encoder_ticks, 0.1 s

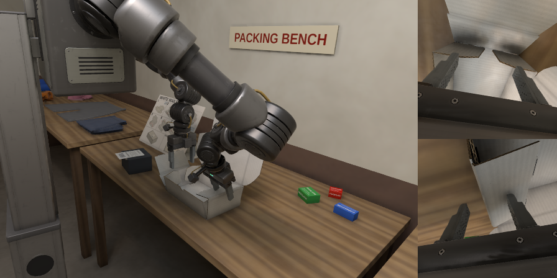R joints 47 28 -94 100 -37 -54 123, 446 -110 89, 40 17 -90, -17 98 11, 61. L joints 70 18 -115 96 -60 -23 84, 418 144 108, 1 0 -100, 99 13 1, 88. Torso joints 939. Base. Camera -97 -848 583, 51 80 -32, 85 -53 4
2587,2369,973,3191,1629,1429,3445,61,2841,2256,742,3144,1361,1786,3000,88,939,0,0,2048

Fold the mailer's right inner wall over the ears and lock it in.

2587,2368,972,3185,1626,1428,3444,61,2836,2248,742,3124,1360,1795,2998,88,939,0,0,2048
